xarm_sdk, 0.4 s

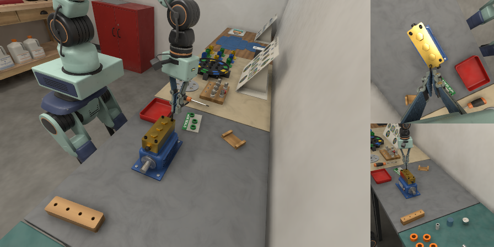R 467 -38 177, 2 -4 -100, -96 27 -3, 3. Base. Camera 651 -516 541, -22 73 -64, 92 37 10
arm.set_servo_cartesian([467.3, -38.4, 176.8, -178.2, -1.7, -105.8])
arm.set_gripper_position(20)
base.move(0.0, 0.0, 0.0)

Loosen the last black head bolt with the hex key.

arm.set_servo_cartesian([451.7, -40.8, 175.8, -178.0, -1.6, -62.6])
arm.set_gripper_position(2)
base.move(-0.1, -0.1, 0.0)
